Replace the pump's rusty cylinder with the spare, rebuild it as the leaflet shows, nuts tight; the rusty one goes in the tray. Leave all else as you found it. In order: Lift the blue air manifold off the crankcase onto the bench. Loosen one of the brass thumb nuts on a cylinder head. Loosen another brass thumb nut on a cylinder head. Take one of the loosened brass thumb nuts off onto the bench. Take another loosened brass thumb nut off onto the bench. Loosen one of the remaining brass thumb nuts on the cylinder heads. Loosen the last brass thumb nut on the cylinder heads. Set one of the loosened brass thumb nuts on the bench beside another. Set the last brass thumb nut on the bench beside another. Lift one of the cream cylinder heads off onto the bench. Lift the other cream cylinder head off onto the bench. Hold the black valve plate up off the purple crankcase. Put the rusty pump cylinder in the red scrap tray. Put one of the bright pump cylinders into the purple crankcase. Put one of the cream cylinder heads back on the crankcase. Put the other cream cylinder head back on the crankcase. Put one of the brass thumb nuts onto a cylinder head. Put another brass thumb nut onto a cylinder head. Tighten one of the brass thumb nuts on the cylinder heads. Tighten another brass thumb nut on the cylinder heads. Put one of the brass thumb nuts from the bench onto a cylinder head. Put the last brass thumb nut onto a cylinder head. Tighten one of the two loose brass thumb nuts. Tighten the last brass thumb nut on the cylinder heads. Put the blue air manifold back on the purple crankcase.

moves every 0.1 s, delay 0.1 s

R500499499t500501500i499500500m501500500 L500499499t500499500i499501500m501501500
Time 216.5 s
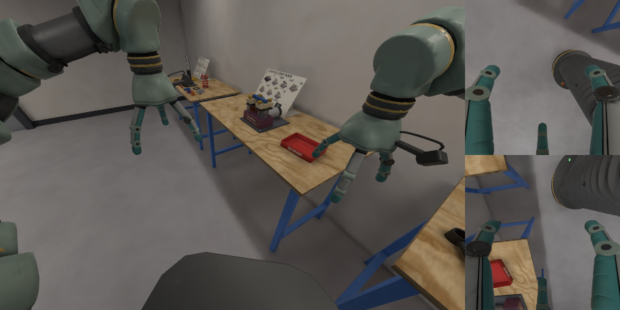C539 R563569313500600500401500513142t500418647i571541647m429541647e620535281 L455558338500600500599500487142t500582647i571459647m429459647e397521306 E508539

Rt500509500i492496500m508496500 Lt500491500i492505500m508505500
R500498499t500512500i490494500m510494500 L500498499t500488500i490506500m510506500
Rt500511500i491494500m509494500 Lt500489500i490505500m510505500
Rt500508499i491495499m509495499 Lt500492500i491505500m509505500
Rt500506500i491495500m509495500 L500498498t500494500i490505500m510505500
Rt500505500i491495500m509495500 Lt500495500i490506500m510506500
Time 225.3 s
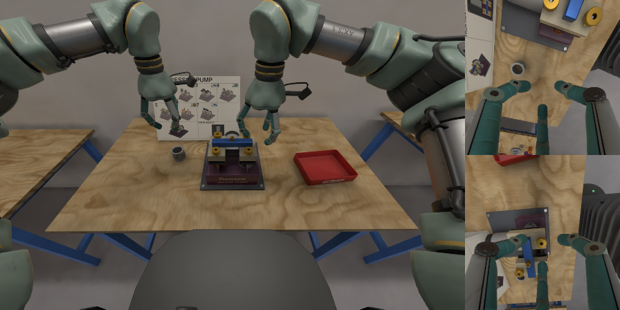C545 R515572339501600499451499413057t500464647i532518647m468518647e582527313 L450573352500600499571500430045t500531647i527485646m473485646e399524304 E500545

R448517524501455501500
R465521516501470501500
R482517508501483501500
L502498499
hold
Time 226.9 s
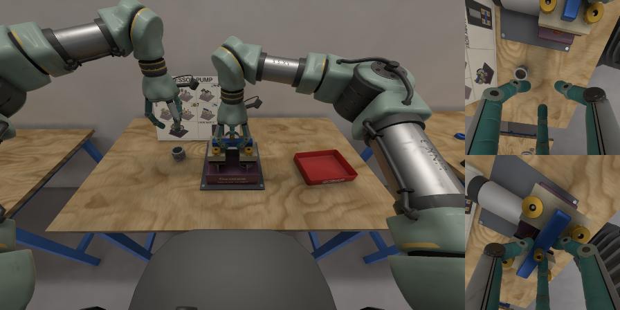C545 R499589348500600500501500400029t500476646i518512645m482512645e563535320 L450574354500600500566500425045t500531647i527485646m473485646e400525305 E500545

Rt500511496i495492497m505492497 L501498499
Rt500510496i498492498m503492498
Rm502492498
hold
R501499499t500511496i498491497m502491497
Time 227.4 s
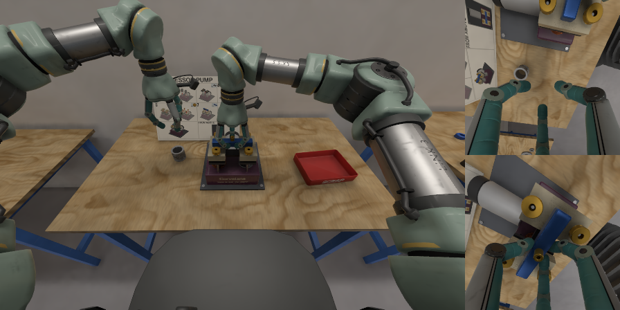C545 R499589348500600500501500400024t500476646i514511644m486511644e563535320 L450574354501600500566500425045t500531647i527485646m473485646e400525306 E500545

R501495499
R501485499 L501498499
R501474498i499491498m501491498 L502498499
R501465494e498483495 L508500499
R501464486i500491498m500491498 L516503500
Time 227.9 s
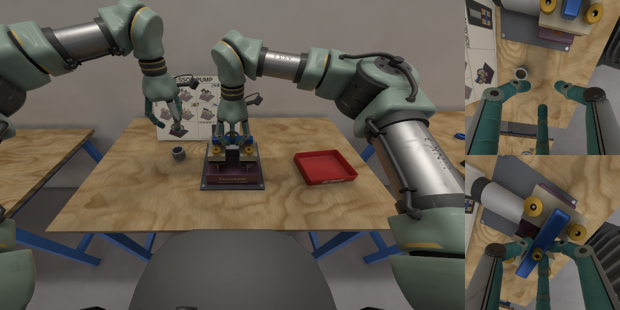C546 R499585347500600500501500400024t500475647i514510644m486510644e563533320 L451574354500600500566500425045t500531647i527485646m473485646e400525305 E500545

R501472471 L524505501
R501484456 L530506503
R502498442t500513495i501492499m499492499 L537506504
R502510435 L543506505
R502530441 L547507505
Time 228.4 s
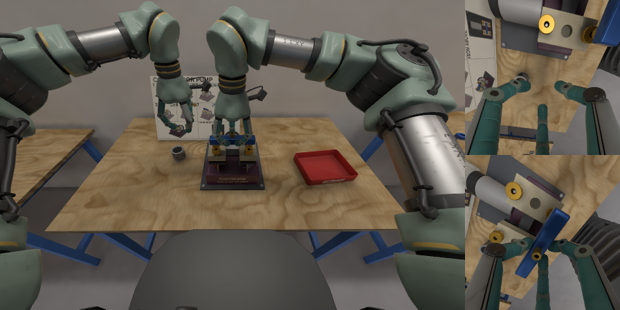C545 R499578334500600500501500400024t500475647i514510644m486510644e565528318 L460576356500600500566500425045t500531647i527485646m473485646e406526309 E500545

R502548452 L548507505
R502565465 L546507505e540509517
R501575473 L543508505e539510516
R501579478 L536509504500499500500
R500578479 L529509503
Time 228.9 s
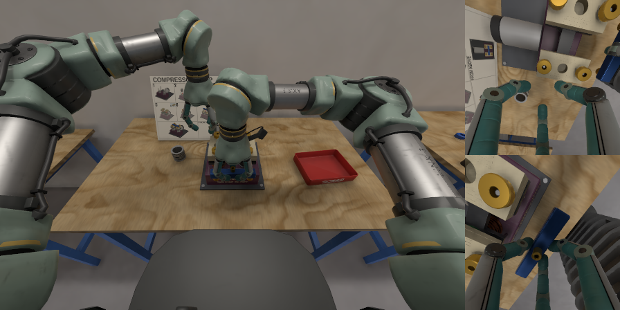C545 R499599319500600500501500400024t500475647i514510644m486510644e568542321 L477580358500600500566500425045t500531647i527485646m473485646e420528315 E500545

R500570482 L521509502
R500559485t500514494i501492499 L516510500
R500546490 L510507500
R500535494
R500522497
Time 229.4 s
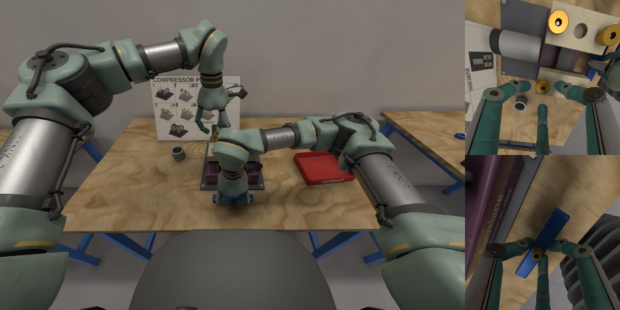C545 R499624313500600500501500400024t500475647i514510645m486510644e568561322 L485583359500600500567500425045t500531647i527485646m473485646e427531318 E500545

R500512498
R500504499501501500500
hold
hold
Rt500511496i493494496m507494496
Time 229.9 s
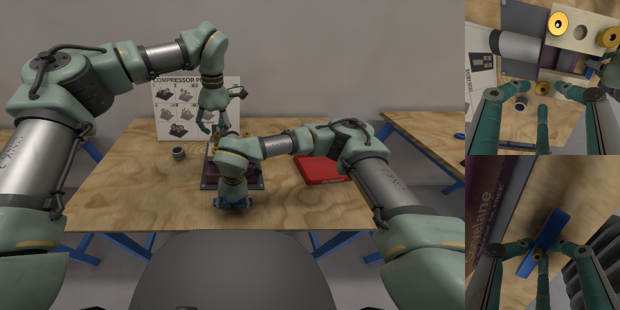C545 R499628313500600501501501400024t500475646i514510645m486510644e568565322 L485584359500600500567500425045t500531647i527485646m473485646e428531319 E500545

hold
hold
Rt500505498i498496498m502496498
R500500498t500499500i502500501m498500501
Rt500498500i503500501m497500501
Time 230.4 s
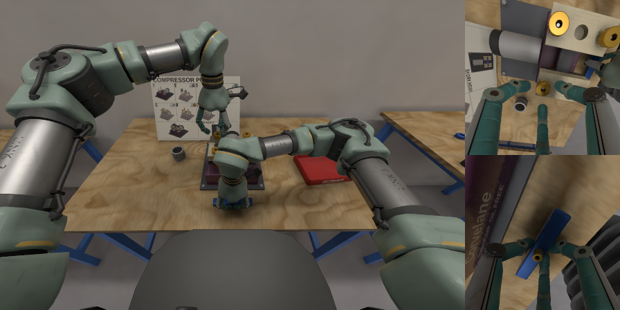C545 R499628313500600501501501400022t500475646i512511644m488511643e568565322 L485584359500600500567500425045t500531647i527485646m473485646e428531318 E500545

R500497499t500497500i504501501m496501501
R501487499t500497500i505501500m495501500
R501474499t500494500i511504501m489504501
R501461500500505500500t500496500i511504501m489504501e502481501
R502453502500513501500i509503502m491503502e502478500
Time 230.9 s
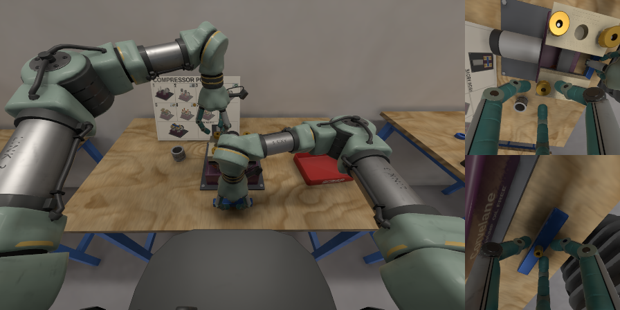C545 R499624313500600500501500400037t500469646i520514645m480514645e568563322 L485584359500600500567500425045t500531647i527485646m473485646e428531318 E500545

R503450505500529501500
R505450509500544500500
R506450512500557500500
R508449513499565500500i501500500m499500500
R508448514500569500500
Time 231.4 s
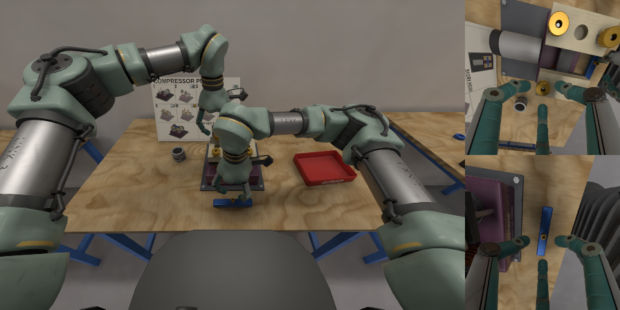C545 R500607316500600501455501410047t500468646i527516647m473516646e569557322 L485585359500600500567500425045t500531647i527485646m473485646e427532318 E500545

R509449515500571500500
R509452517500572500500
R510457520500572501500
R513467526500572501500
R516476531500571501500
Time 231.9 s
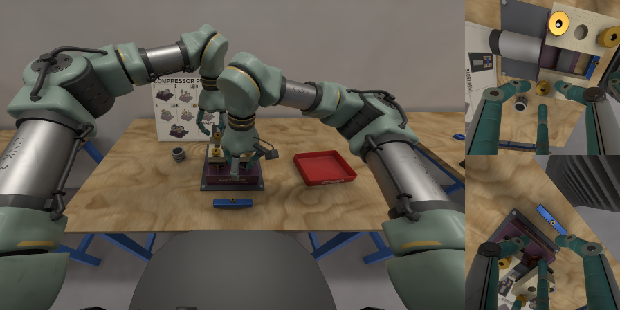C545 R504589323500600500401500483048t500468646i528516647m473516646e571549321 L485585359500600500567500425045t500531647i527485646m473485646e427532318 E500545

R518486536500569500500
R519494537500564500500
R517498533500554500500
R513501526500541500500
R508500516500526500500
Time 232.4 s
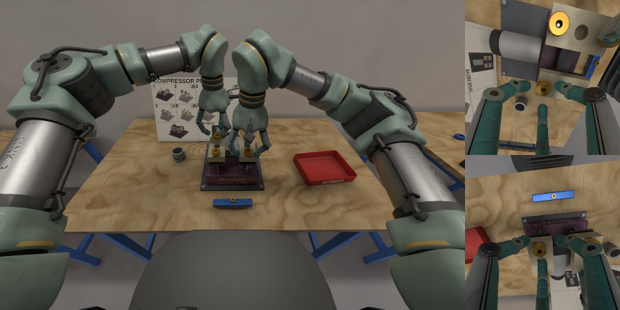C545 R510585336500600500422500563048t500468646i528516647m473516646e574549320 L485585359500600500567500425045t500531647i527485646m473485646e427532318 E500545

hold
hold
hold
hold
hold
R500506498t500508500i493496500m507496500 L501507499t500492500i493504500m507504500
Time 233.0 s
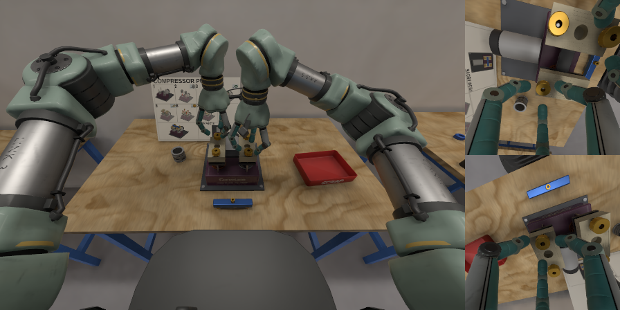C545 R512585339500600500434500575048t500468646i528516647m473516646e575550320 L485585359500600500567500425045t500531647i527485646m473485646e427532318 E500545

R500513497t500511500i490494500m510494500 L501513498t500488500i490505500m510505500
R500516497t500511500i490494500m510494500 L501516498t500488500i490506500m510506500
R500513497t500501500i497499499m502499499 L500512499t500497499i497502499m503502499
Rt500507498i491495496m509495496 L500507499501499500500t500493497i491505496m509505496
R500503499501498500500t500511495i485491492m514492493 L500503499501498500500t500487494i485509492m516509491
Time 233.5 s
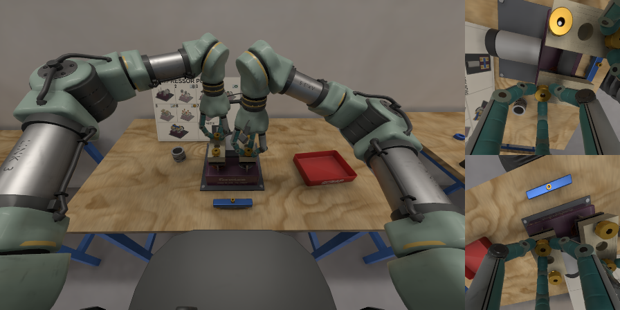C545 R512589339500600500434500575027t500478646i519511646m482511646e575553320 L485589359500600500567500425025t500521646i517490646m482489646e427534319 E500545

R500500499500496500500t500515493i481489490m518489490 L500501499500497500500t500484493i482510490m519511490
R500500499500491500500t500511495i484491492m515491492 L500500499500492500500m518511490
R500499499500472500500t500509496i487492493m513493494 L500500499500472500500
R500499499500451499500 L500500499500450501500m517512490
R500499499500433499500t500510496i487490493m515494493 L500500499500432500500
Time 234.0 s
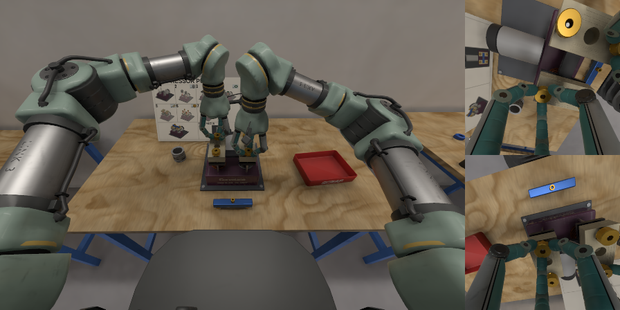C545 R511590339500600500423500564022t500481645i516511645m483509645e575553321 L485590359500600500577500436021t500519646i515492645m484489645e427535319 E500545

R500499499500424499500t500511495i485489492m517493492 L500500499500423500500e501515503
R500499499500420500500t500510496i487490493m515494493 L500500499500420500500
R500499498500419500500t500511495i485489492m516492492 L500500499500418500500
R501499498500419500500t500513494i483489490m518492490 L500500499500418500500
R501499498500419500500 L500500499500418500500e504517504
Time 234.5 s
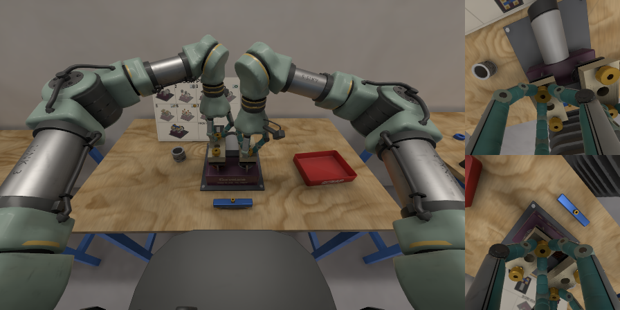C545 R511590339500600500404500470022t500481645i516510645m483509645e577545319 L485590359500600500596500529021t500518646i515491645m484489645e427539320 E500545

R501499498500418500500 L501500499500418500500
R501499499500418500500e502487497 L501500499500418500500m517514490
R501499499500418499500 L501500499500417500500
R501499499500419499500 L501500499500418500500
R500499498500419499500 L501500499500418500500e506520503
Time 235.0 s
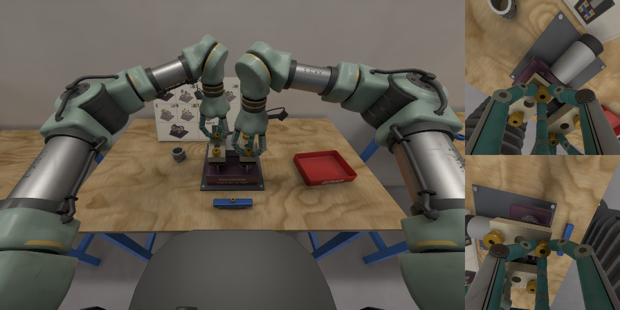C545 R512590339500600500480500402022t500481645i516510645m483508645e578539318 L485590359500600500521500598021t500518646i515491645m484489645e427545321 E500545

R501499498500419500500 L501500499500418501500
R501499499500419500500 L501500500500419500500
R501499499500420500500 L501500500500419500500e506511502
R501499499500422500500 L501500500500421500500
R501499499500424500500 L501500500500423500500i482509490m516515490e504502501
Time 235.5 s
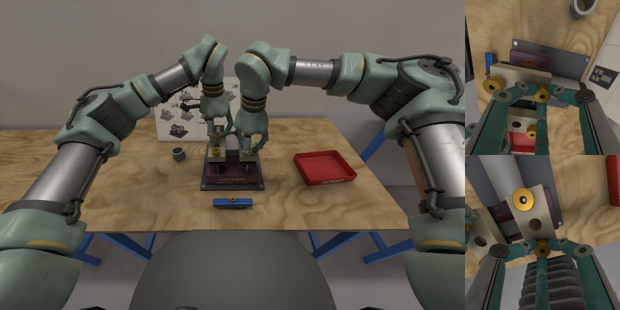C545 R512589339500600500576500435021t500481646i516510645m484508645e578533317 L485589359500600500425500566021t500518646i516491645m484489645e429550322 E500545

R501499499500441500500 L501500500500440500500
R501499499500463500500i484488490m518494491 L501500500500462500500
R500499499500482500500
hold
L500500500500497500500
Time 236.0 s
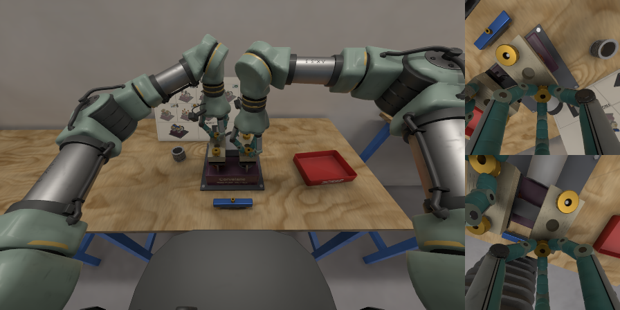C545 R512589339500600500600500491021t500481646i517509645m485509645e578529316 L485589359500600500401500510021t500519646i516492645m484490645e429551322 E500545

hold
hold
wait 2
Rt500514493i482489490m517492491 Li482508490m515515490
R501500500
hold
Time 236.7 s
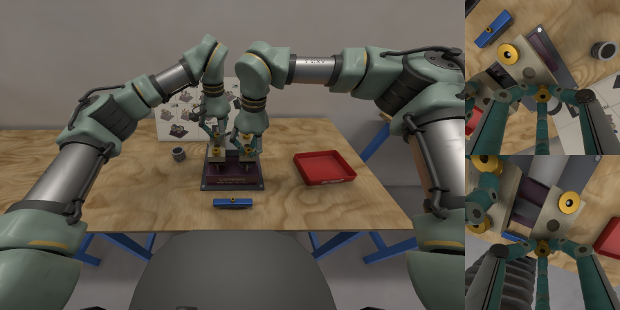C545 R511589339500600500600500492021t500481645i517509645m485509645e578529316 L485589359500600500400500508021t500519646i516491645m484490645e429551322 E500545

hold
R501500500500503500500t500508496i489493494m511495495 L500500501500503500500t500491496i489505495m509509495
R501500500500510500500t500501499i498499499m502499499 L500500501500509500500t500499499i498501499m502502499e499493499
R501500500500530500500t500499500i501501500m499501500 L500500501500530500500t500501500i501500500m499499500
R500500500500553500500t500498500i502502500m498501500 L500500501501552500500t500502500i502499500m498499500
R500500500500570500500t500498500i502502500m498501500e500514504 L500500500500571500500t500503500i503499500m497498500
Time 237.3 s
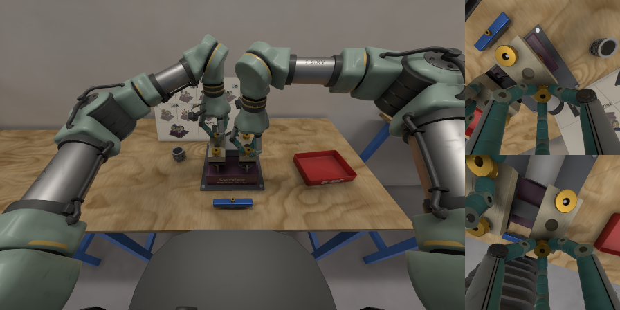C545 R512590339500600500599500483024t500479646i518509645m483510645e578530316 L485589359500600500401500517024t500520646i517490645m483490646e429550322 E500545

R500499499500579500500 L500499499500580500500
R500498498500583500500 L500498498500583500500
R499498498500584500500 L500498498500584500500
R499498498500585500500 L500498498500584500500
R500499499500585500500m501499499 L500499499500584500500
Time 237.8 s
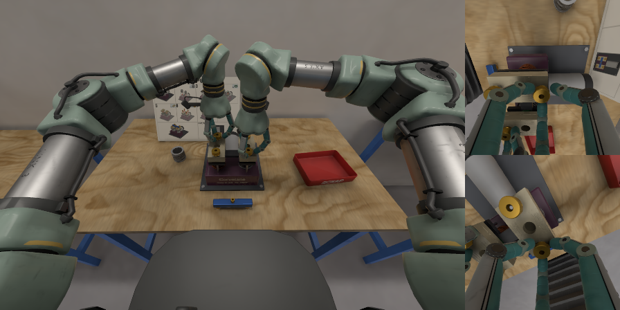C545 R512590339500600500540500408029t500477646i520511645m481512645e578535317 L485590359500600500460500592030t500523646i520489646m480488646e427543321 E500545

R500499499500585500500e498520505 L500499499500584500500t500501500i501499500m499500500
R500499499500585500500 L499499499500584500500t500502500
R500499498500585500500 L499498499500585500500i501499501e500492498
R500499499500584500500 L499498499500585500500i501499501m499500501
R500499499501584500500 L500498499500585500500i501499501
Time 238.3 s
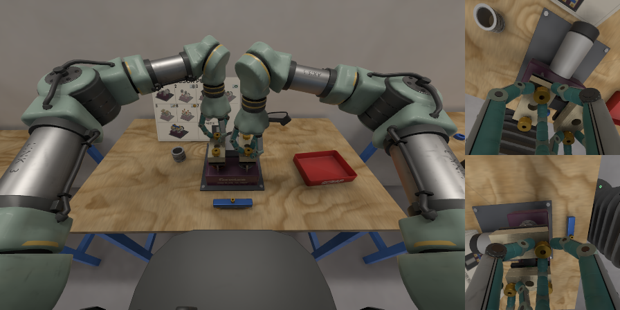C545 R512590339500600500435500424029t500477646i520511645m481511645e578541318 L485590359499600500564500577033t500525646i521488646m479488646e427537320 E500545

R500499499500584500500 L500499498500584500500
R500499499500585501500 L500499498500584500500t500501501m499500500
R500499498500585501500 L500499498500584500500
R500499498500585501500t500499500i501500500m499501501 L500499499500585500500i501500500
R500499498500580500500e493521503 L500498499500581500500
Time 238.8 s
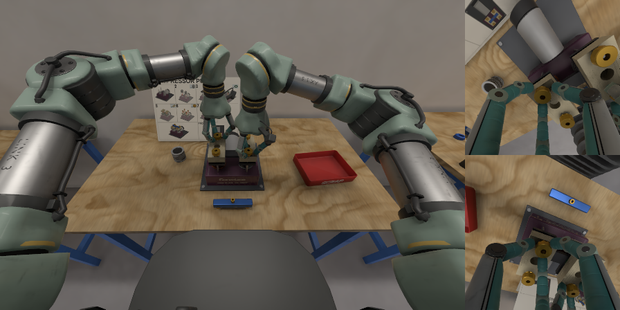C545 R512590339500600500403500524029t500477646i520511646m481511645e577548320 L485590359500600500597501477035t500526647i522487647m478488647e427533319 E500545

R500499499500560500500t500499500i501501500m498501501 L500499499499560500500
R500499499500536500500t500498501i501501501m498501501 L500499499500536500500
Rm498501501 L500498499
Ri501501501m498501501
hold
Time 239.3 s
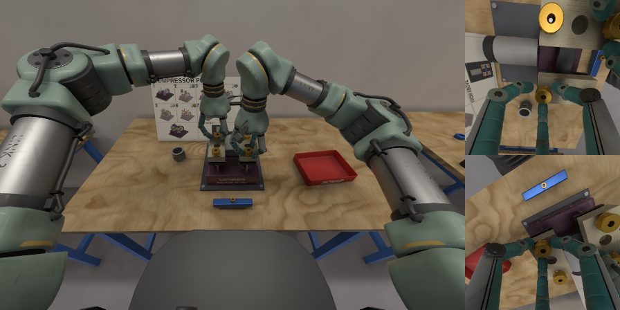C545 R512590339500600500444500583033t500475646i522512646m479512646e575553320 L485589359500600500556500417036t500526647i522487647m477488647e428530318 E500545

hold
R499499499500499500500t500504500i496498500m503498500 L500499499500499500500t500495500i496502500m504502500
Rt500505500m504497500 Lt500494500i495502500
R500499499500498500500t500505500i495498500 L500499499500498500500t500494500i495502500m505502500
Rt500505500i495498500m504497500 Lt500495500i495503500m505502500
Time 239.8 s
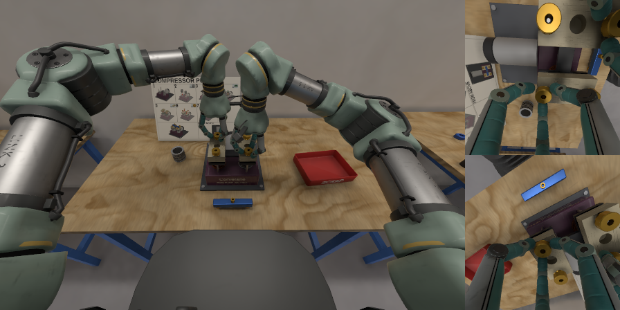C545 R511590339500600500445500583028t500478647i519511647m481511647e575553320 L485589359500600500555500417028t500522647i519489647m480489647e428530318 E500545

R500498499500497500500t500502499i497498499m503499499 L500499499500497500500t500498499i499501499m501500499
R500499499500492500500t500506497i492495496m507496496 L499499499500492500500t500492496i492505496m508505496
R500499499500472500500t500509496i488492493m512493494 L499499499500471500500t500487493i486508491m515509491
R500499499500449500500t500511495i486491492m513493493 L499499499500449500500t500488494i487507493m514509493
R500498499501430499500 L500498499500430500500t500487494i487507493m513509493e501512504
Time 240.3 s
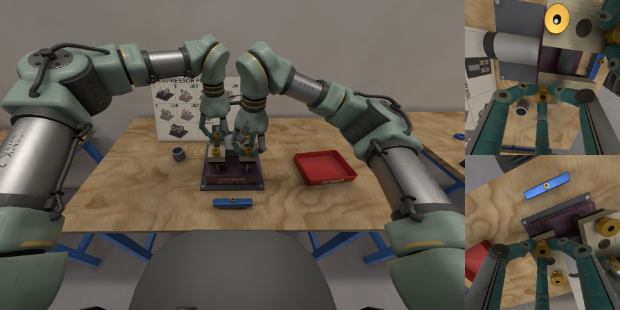C545 R511590339500600500433500574023t500480646i517510646m483509646e575553320 L485590359500600500567500426022t500520646i516491645m484490646e428530318 E500545

R500498499501421500500i488491493 L500498499500421500500t500489495i488506494m511509494
R501498499500417500500t500511495i487490492m513493493e505481497 L500498498500417500500t500487494i486507493m513510492
R501498499500416500500t500512494i485489491m515492492 L500498498500416500500t500486494i484508492m515512491
R501498498500415499500t500514493i483488489m517491490 L500498498500415500500t500484492i483509490m517513489
R501498498501415499500i482487489m518490490 L500498498500415500500
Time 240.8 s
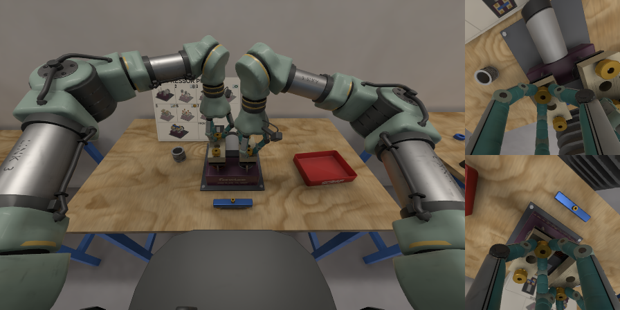C545 R512590339500600500402500480022t500481646i516510646m484509646e577546319 L485590359500600500598500519022t500519646i515491645m484490646e427534319 E500545

R501497498501415499500 L500498498500415500500
R501497499500416500500 L500498499500415500500
R501498499500416500500e500485497 L501498499500415500500e503516504
R501498499500416500500 L501498499500415500500
R501498499500416499500 L501498499500416501500
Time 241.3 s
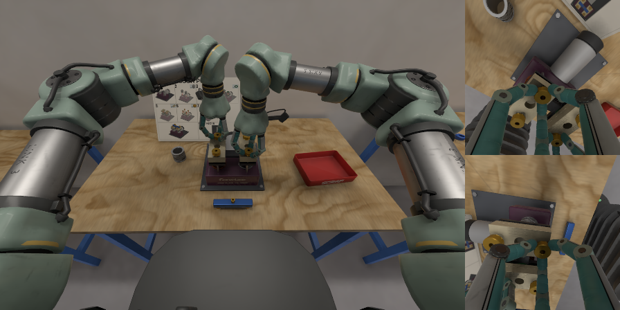C545 R512590339500600500474500403022t500481646i516510646m484509646e578539318 L485590359500600500526500597021t500519646i515491645m484489646e427538320 E500545

R501498499500415499500 L501498499500416501500
R501498499500415499500 L501498499500416501500t500485493i482509490m516515489
R501497499500415500500 L501498499501415500500e504518503
R501498499500416500500 L501498500501415500500
R501498499500420500500t500515493i484488490 L501498500501419500500
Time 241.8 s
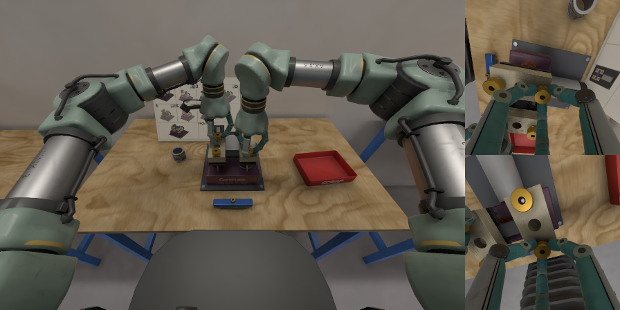C545 R512590339500600500575500434022t500481646i516509646m483509646e578533317 L485590359500600500425500567021t500519646i515491645m484490645e427544321 E500545

R501498499501440500500 L500498500500440500500
R501498499501464500500 L500498500500464500500
hold
Rt500514493i486489491m516491491
Rt500515493i484488490m518490490
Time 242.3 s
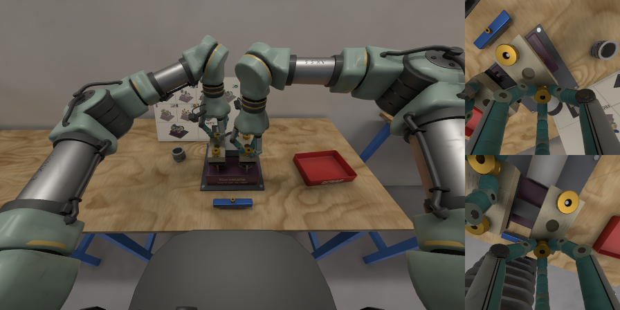C545 R512590339500600501600500491022t500481646i516509646m484509646e578529316 L485590359500600500400500509021t500519646i515490645m484490645e428548322 E500545

hold
Rt500512495i487491493m514493493 Lt500488495i487508493m512510493
R500498499500503500500t500504498i496497498m505498498 L500498500500503500500t500496498i495503498m504504498
R500498499500510500500t500499500i501500500m499500500 L500498500500510500500t500501500i501500500m499500500
R500498499500530500500t500498500i502501500m498501500 L500498500500530500500t500502500i501499500m498499500
R500498500500552500500t500497500i502502500m497502500e499512504 L500498500501553500500t500503500i502498500m497498500
